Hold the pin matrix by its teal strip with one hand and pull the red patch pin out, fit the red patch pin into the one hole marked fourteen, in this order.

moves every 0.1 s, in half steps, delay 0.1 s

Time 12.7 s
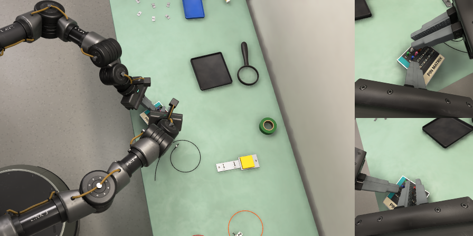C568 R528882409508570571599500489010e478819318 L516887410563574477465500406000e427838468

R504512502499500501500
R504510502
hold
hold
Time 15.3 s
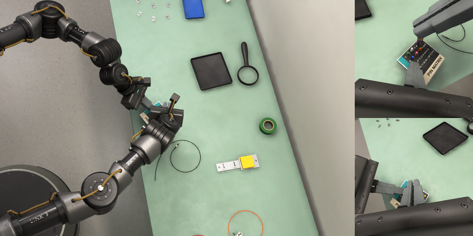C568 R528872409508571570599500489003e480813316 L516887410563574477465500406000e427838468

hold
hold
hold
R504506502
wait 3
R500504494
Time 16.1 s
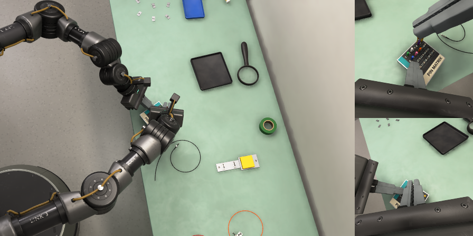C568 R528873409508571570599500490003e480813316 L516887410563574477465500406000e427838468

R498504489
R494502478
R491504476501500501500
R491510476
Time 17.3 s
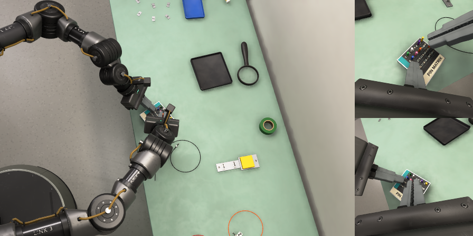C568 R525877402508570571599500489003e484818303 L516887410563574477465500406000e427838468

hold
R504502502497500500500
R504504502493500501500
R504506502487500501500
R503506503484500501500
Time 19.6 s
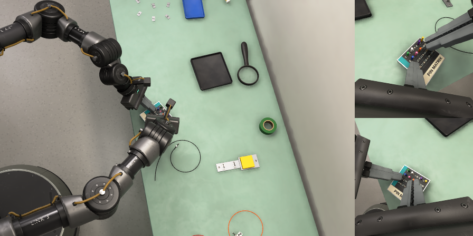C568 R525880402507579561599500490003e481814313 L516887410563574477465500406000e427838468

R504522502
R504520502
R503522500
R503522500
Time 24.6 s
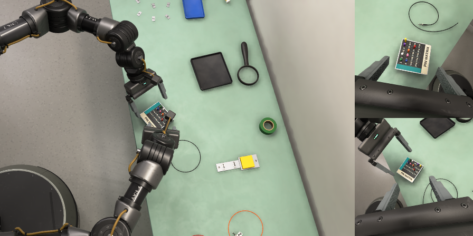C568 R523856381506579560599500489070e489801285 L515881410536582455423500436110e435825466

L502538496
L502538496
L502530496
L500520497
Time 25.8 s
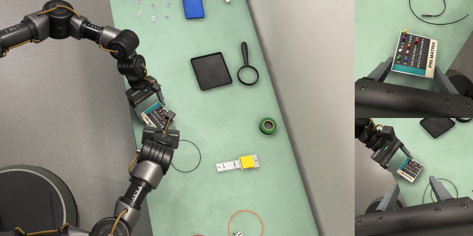C568 R523856381506579560599500489070e489801285 L516891409537582456423500436090e435830464

L500500500500500500490
L500500500500500500490
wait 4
L500490503
L500482508
L505478523
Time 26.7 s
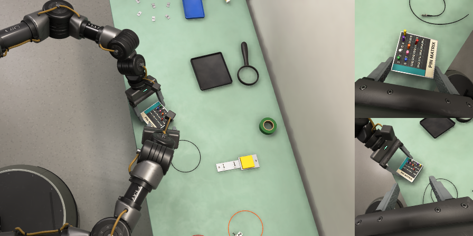C568 R523856381506579560599500489070e489801285 L516890409536582456423500436089e435830464

R499498499 L505484541
L507492558
L509496570
L512498578
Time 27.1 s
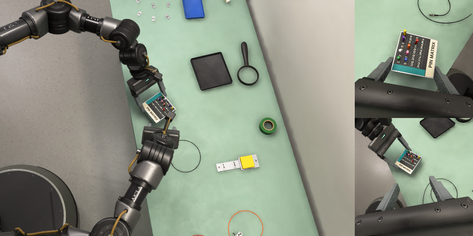C568 R523856381506579560599500489070e489801285 L517888419536582456423500436089e434827466

L512498581
L512498581
L510498580
L509498573
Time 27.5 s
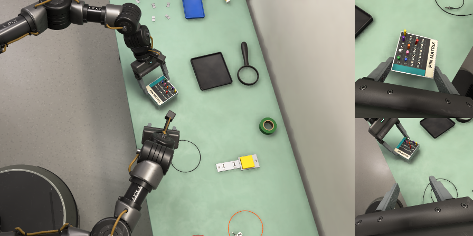C568 R523856381506579560599500489070e489801285 L520888436536582456423499436089e434823468

L507500558
L505510538
L503518521
L501516510
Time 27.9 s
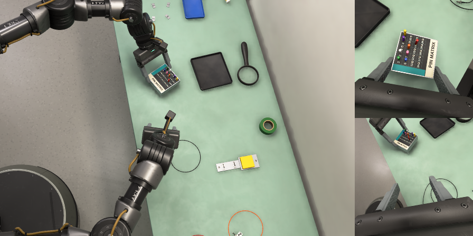C568 R523856381506580560599500489070e489801285 L521889447536582456423500436089e437820466

L501508501
hold
L499500499500500500517
hold
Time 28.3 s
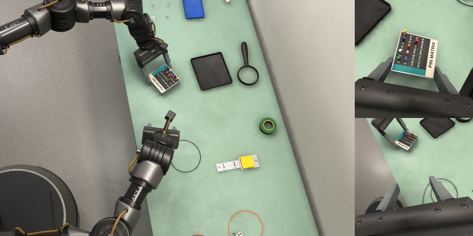C568 R523856381506580560599500489070e489801285 L522891448536582456423500436089e438820464

hold
hold
hold
hold
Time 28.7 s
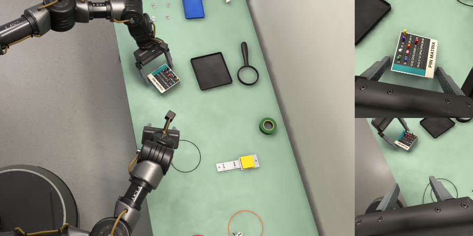C568 R523856381506579560599500489070e489801285 L522891448536582456423500436106e438820465

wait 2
L500488500
L500474500
L499458501
L496446504
L482440519
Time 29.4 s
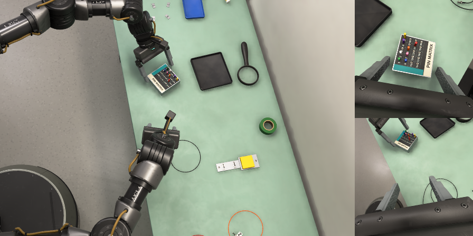C568 R523856381506579560599500489070e489801285 L522886448536582456423500436106e437818466

L470442535
L462448545
L463456542
L468464537500500500500
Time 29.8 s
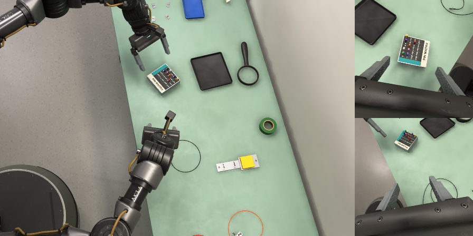C568 R523856381506579560599500489070e489801285 L516874455536582456423500436106e431812473

L476474527
L484482518e485482516
L489490512e491484511
hold
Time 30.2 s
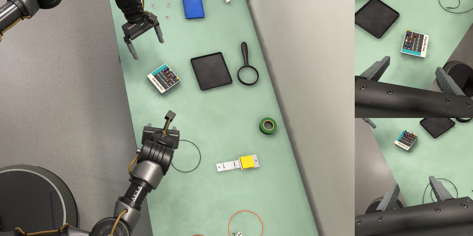C568 R523856381506579560599500489070e489801285 L511868461537582456423500436106e425808478

L499498501
hold
hold
hold
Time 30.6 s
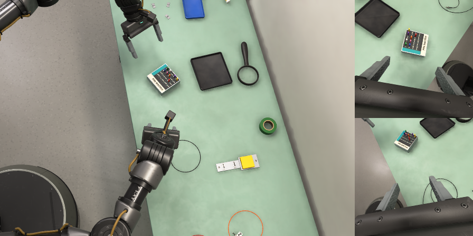C568 R523856381506579560599500489070e489801285 L510868462536582456423500436106e425807478

hold
hold
hold
hold
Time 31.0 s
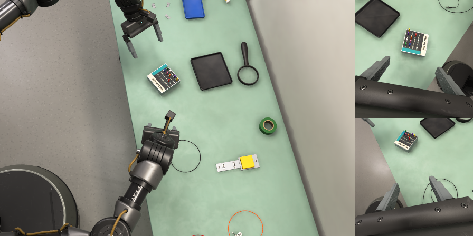C568 R523856381506579560599500489070e489801285 L510868462536582456423500436106e425807478

hold
hold
hold
hold
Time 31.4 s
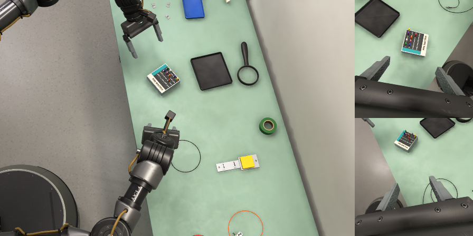C568 R523856381506579560599500489070e489801285 L510868462536582456423500436106e425807478

done
